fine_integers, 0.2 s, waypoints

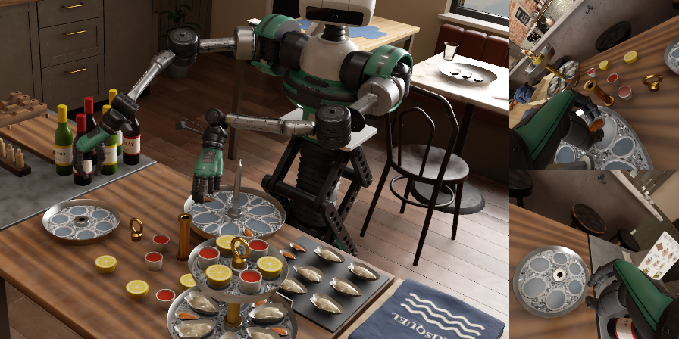R 659 -370 137, -1 0 -100, 87 -50 -1, 16, tips 15 31 124, 24 62 125, 7 62 125, -10 40 66, -21 39 60. L 527 -61 135, 2 2 -100, -87 -50 -3, 22, tips 15 -26 124, 24 -64 125, 7 -63 125, -10 -41 61, -22 -40 55. Base. Camera 1738 945 1061, -73 -50 -46, -60 79 9
65887,-37047,13716,-27104,-15744,157,1605,1475,3138,12439,2361,6242,12525,684,6244,12540,-964,3983,6579,-2111,3894,5967,52688,-6139,13512,-26960,15616,-113,2224,1454,-2613,12436,2395,-6361,12469,674,-6312,12541,-1028,-4127,6091,-2184,-4046,5521,0,0,0

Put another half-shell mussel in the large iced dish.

65864,-36993,13738,-27103,-15745,154,1620,1512,3144,12442,2445,6250,12519,679,6213,12538,-970,4000,6554,-2129,3940,5931,49926,-9239,12075,-26754,15495,-325,723,1429,-3215,12328,2366,-6174,12416,654,-5933,12397,-1043,-4144,6079,-2151,-4044,5509,-1,-8,-2
